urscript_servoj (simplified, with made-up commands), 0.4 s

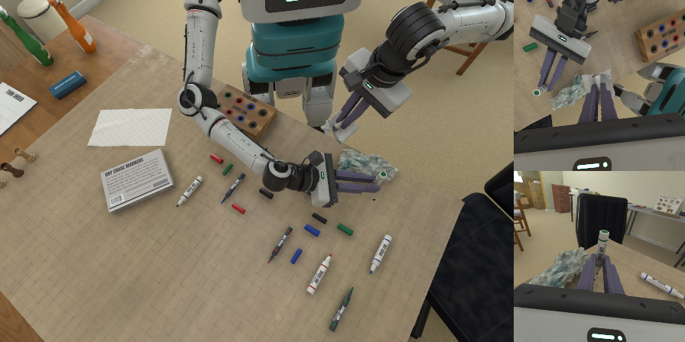R joints 56 16 -65 64 -57 45 -75, 564 122 936, 9 95 -29, 100 -9 -1, 16. L joints 94 23 -74 89 104 -102 13, 440 51 1058, -12 -15 -98, -82 -54 18, 7. Torso joints 369. Camera 807 -160 1598, -43 -2 -90, 10 99 -7
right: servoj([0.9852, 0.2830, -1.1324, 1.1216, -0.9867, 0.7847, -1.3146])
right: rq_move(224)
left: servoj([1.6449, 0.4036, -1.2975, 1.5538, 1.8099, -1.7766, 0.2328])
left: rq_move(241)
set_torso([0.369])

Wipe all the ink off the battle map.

right: servoj([0.9523, 0.2805, -1.1333, 1.1142, -0.9903, 0.7858, -1.3548])
right: rq_move(255)
left: servoj([1.6487, 0.4216, -1.2900, 1.5459, 1.8274, -1.7928, 0.1933])
